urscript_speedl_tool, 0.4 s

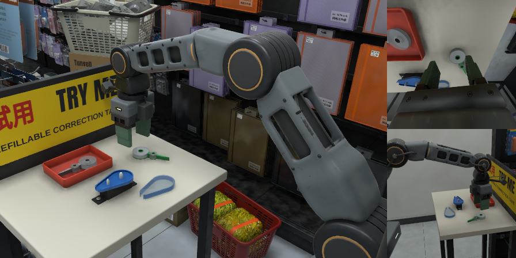R -128 437 831, -1 100 1, 54 -1 84, 56. Base. Camera 497, 2 45 89, 100 -4 0

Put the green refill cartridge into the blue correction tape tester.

speedl(in_tool([-0.019, 0.031, 0.003, 0.00, -0.01, -0.54]), a=5)
rq_move(104)
set_base([0.000, 0.000, 0.000])
